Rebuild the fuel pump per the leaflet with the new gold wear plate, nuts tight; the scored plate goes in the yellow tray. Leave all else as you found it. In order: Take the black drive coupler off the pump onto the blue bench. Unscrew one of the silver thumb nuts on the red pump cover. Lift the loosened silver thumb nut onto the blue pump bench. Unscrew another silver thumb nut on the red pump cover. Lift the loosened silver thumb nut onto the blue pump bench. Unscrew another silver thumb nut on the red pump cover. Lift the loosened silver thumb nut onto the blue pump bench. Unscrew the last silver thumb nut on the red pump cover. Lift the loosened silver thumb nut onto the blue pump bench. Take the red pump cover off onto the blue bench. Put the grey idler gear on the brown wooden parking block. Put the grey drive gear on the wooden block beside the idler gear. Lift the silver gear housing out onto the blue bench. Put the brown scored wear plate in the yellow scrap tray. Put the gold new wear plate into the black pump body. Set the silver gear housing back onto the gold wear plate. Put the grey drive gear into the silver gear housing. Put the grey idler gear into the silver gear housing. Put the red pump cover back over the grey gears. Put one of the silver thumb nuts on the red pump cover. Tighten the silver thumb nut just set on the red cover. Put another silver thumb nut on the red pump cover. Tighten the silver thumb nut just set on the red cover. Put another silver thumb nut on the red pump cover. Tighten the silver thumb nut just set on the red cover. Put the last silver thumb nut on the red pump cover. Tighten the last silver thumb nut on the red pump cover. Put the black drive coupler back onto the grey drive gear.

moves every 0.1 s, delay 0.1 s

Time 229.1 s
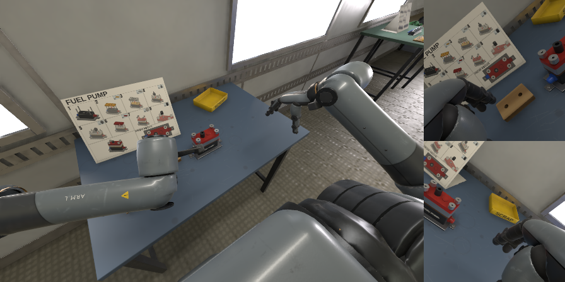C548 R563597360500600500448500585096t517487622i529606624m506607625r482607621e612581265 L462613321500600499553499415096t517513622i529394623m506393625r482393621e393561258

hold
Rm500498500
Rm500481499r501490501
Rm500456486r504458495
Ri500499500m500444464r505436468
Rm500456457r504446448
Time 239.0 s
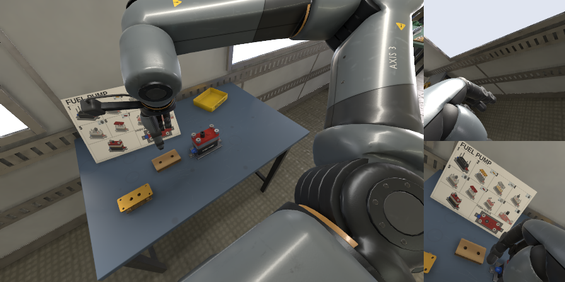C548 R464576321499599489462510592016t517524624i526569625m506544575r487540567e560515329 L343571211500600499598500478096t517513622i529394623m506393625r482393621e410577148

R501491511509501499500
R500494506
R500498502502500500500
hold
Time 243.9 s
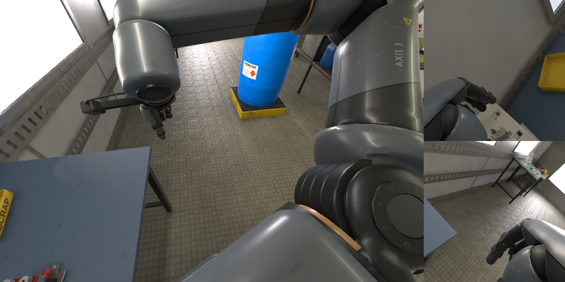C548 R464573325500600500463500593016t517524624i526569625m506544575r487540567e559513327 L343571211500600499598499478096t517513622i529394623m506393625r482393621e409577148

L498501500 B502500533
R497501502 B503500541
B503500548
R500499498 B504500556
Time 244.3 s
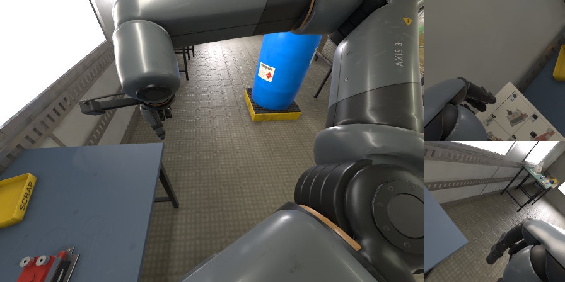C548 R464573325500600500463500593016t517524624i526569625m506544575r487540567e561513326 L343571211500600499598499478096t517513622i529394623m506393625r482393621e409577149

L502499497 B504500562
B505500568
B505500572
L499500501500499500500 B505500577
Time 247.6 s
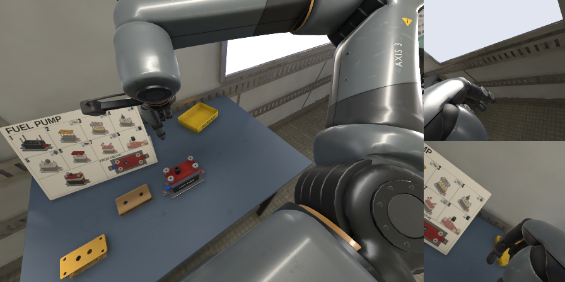C548 R464573325500600500463500593016t517524624i526569625m506544575r487540567e559512328 L343572211500600499598500478096t517513622i529394623m506393625r482393621e410577148

R500527500e499523501 L500527500e503524499
R500525500e499522501 L500525500e502523499
R500521500e500520500 L500520500e500521500
R500520500e500520500 L501519500e500520500
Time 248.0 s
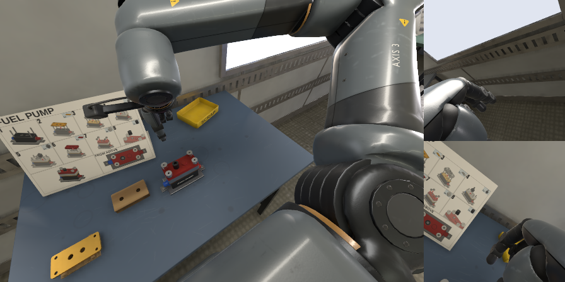C548 R464574325500600500463500593016t517524624i526569625m506544575r487540567e559513328 L343573211500600499598500478096t517513622i529394623m506393625r482393621e411577147

R501519500e501520500 L501519500e499520500
R501519500e501520500 L500519500e499520500
R500520500e500520500 L500520500e500520500
R500520500e499520500 L500520500e500520500
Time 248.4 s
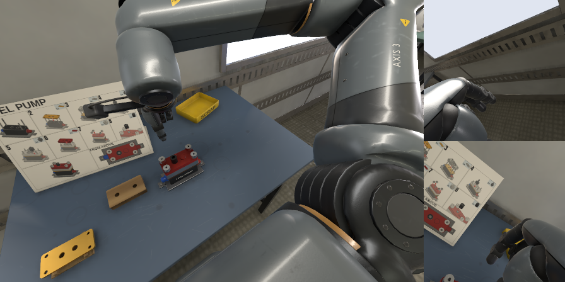C548 R465574325500600500463500593016t517524624i526569625m506544575r487540567e559513328 L343573211500600499598500478096t517513622i529394623m506393625r482393621e410577148

R500520500e500520500 L500521500e500520500
R500519500e500520500 L500520500e500520500
R500520500e500520500 L500519500e500520500
R500520500e500520500 L500519500e499520500
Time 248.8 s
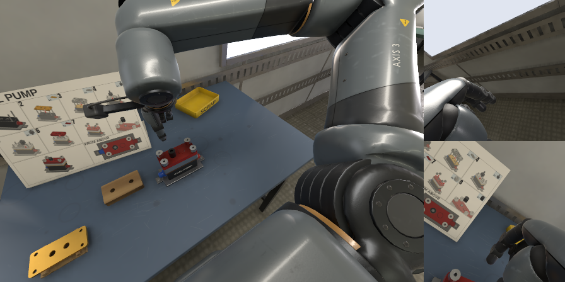C548 R465574325500600500463500593016t517524624i526569625m506544575r487540567e559513328 L343573211500600499598500478096t517513622i529394623m506393625r482393621e411577148

R500519500e500520500 L500519500e499520500
R500518500e500520500 L500518500e499519500
R500515500e501519499 L501515500e498518501
R500509500e501513499 L501509500e497513501
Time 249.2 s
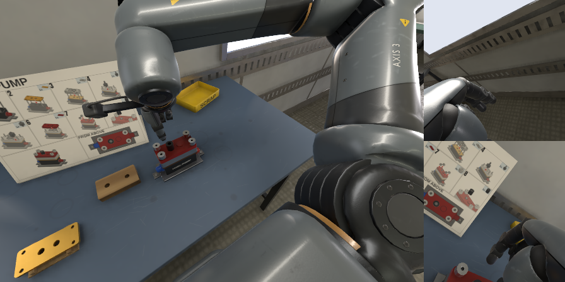C548 R465574325500600500463500593016t517524624i526569625m506544575r487540567e559512328 L343572211500600499598500478096t517513622i529394623m506393625r482393621e410577148

L500503500
hold
hold
hold
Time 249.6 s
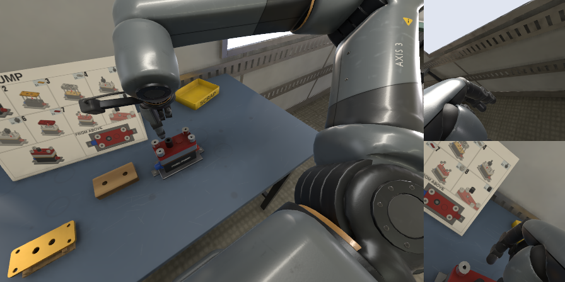C548 R464572325500600500463500593016t517524624i526569625m506544575r487540567e559513328 L343571211500600499598500478096t517513622i529394623m506393625r482393621e409578148

hold
R503509503
R505517506500501500500
R507523508499502500500
R507526509
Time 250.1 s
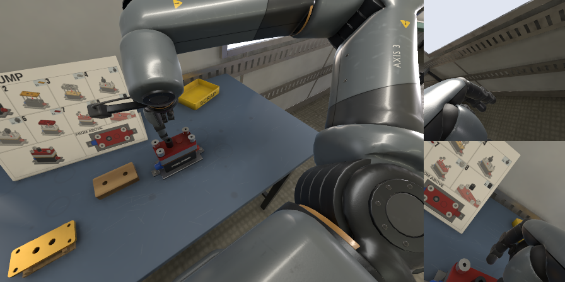C548 R465576327500600500464500593016t517524624i526569625m506544575r487540567e560514328 L343571211500600499598500478096t517513622i529394623m506393625r482393621e410578148

R504525506
R501522501t500504500i500498500
R500514499t500506500i499492500
R500506500t500506500i499491500
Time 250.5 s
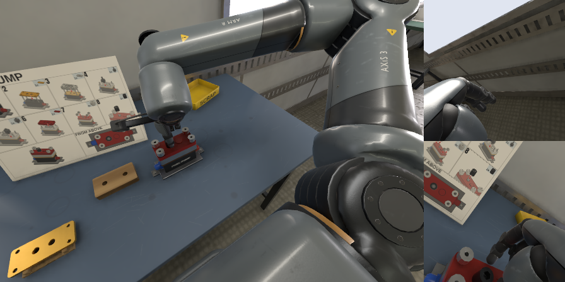C548 R467587329500600499465501594016t517524624i526569625m506544575r487540567e560518330 L343571211500600499598500478096t517513622i529394623m506393625r482393621e410578148

Rt500505500i499495500
R501501500t501504499i500497499
Rt501511497i499491497m500500497r500500498
R500501500t502518494i499483493r500500497
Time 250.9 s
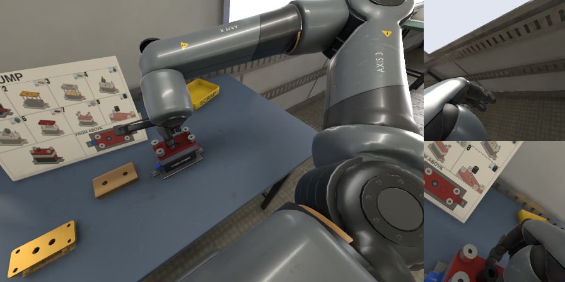C548 R467588329500600500465500594009t516528624i525564625m506544575r487540567e560519330 L343571211500600499598500478096t517513622i529394623m506393625r482393621e410578148

Rt502520494i498481493m500500497
Ri498480493m500500497r500500497
R500499500t504516495i499484494m500500497r500500497
R500494500t505510497i499491497m500500497
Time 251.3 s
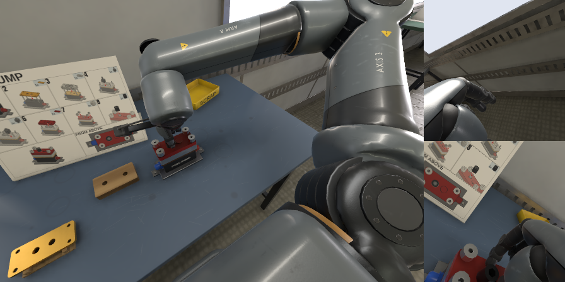C548 R467588329500600500465500594006t514531623i525562624m506544572r487540564e560519330 L343571211500600499598500478096t517513622i529394623m506393625r482393621e410578148

R500488500t505508498i499493498m500500497r500500497
R500481500m500500497r500500497
R500477500m500500497
R502477503500503500500t503511498i499490497m500500497r500501497
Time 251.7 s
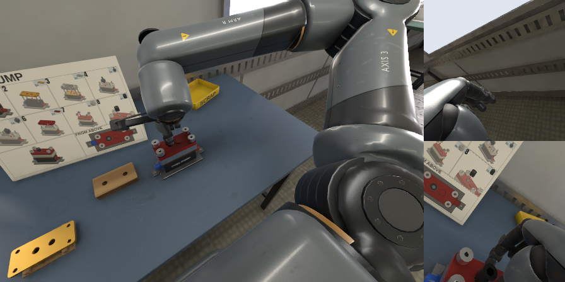C548 R467584329500600500465500594007t516530623i525562625m506544568r487540560e561518329 L343571211500600499598500478096t517513622i529394623m506393625r482393621e410578148

R504481507500509500500t503513497i499488496m500500497
R507491516500518500500t503514496i499486495e495493498
R511501524500528500500t502508498i499492497m500501498r500501499
R516507532500538500500
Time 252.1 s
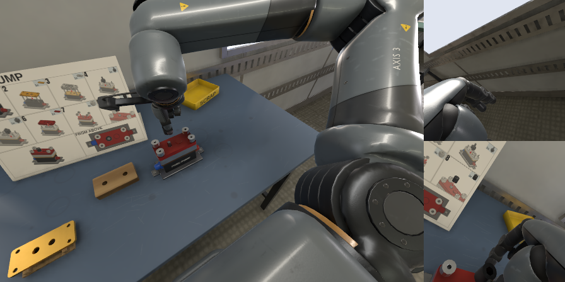C548 R469576332500600500479500598006t516531623i525562625m506544564r487541557e561515328 L343571211500600499598500478096t517513622i529394623m506393625r482393621e409578148

R519510538500545499500t502510497i499490496r500501499
R520513541500548499500t503512497i499488496
R520515541501548499500t503514496i499486495
R519521540501546499500t504516495i499485495e479511509
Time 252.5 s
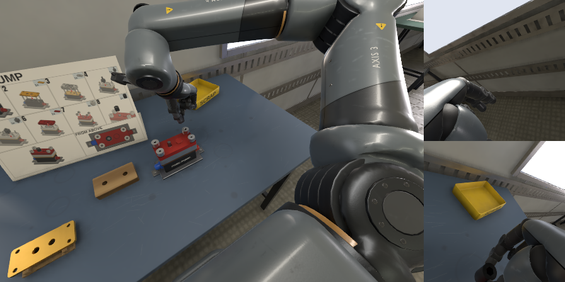C548 R477580348499600499541501591006t516531623i525562624m506545563r486542557e554517331 L343571211500600499598500478096t517513622i529394623m506393625r482393621e410578148

R519528538500545500500t504518494i499483493e478508507
R518532536500543500500i499482493e479511507
R517532534501540499500
R515531530501534499500t504518494
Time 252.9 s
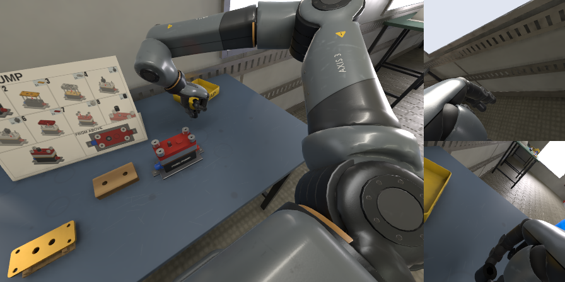C548 R485591364499600499589501545006t516531623i525562624m506545563r486542556e545521334 L343571211500600499598500478096t517513622i529394623m506393625r482393621e410578148

R512528524501527500500
R508529515500518500500
R504530507500509501500t504513496i499486495
R501526502t502504499i500495499
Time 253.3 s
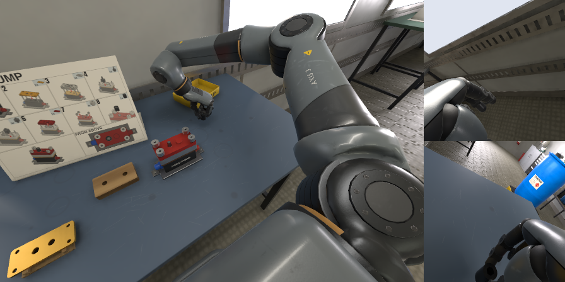C548 R490604375500600499600500505005t515532623i525562624m506545563r486542556e539531338 L343571211500600499598500478096t517513622i529394623m506393625r482393621e410578148

R500518500501500500500t500499500i500501500
R500509500t500499500i500501500
Rt500498500i500502500
Rt500498500i500502500
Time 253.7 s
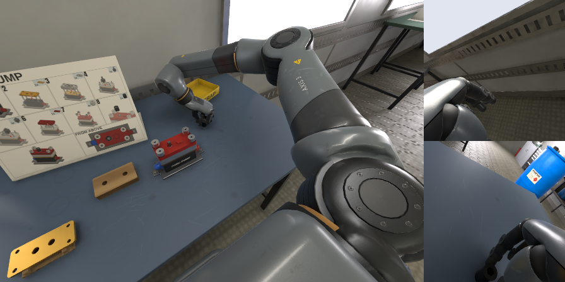C548 R490613376500600500600500502008t515530623i525564625m506545563r486542556e538535339 L343571211500600499598500478096t517513622i529394623m506393625r482393621e410578148

Rt501495500i501505500m500500502r500499502
Rt501495500m500499505r500499505
Rt501496500m500500506r500499505
R500498499t501498500m500500506r500499506
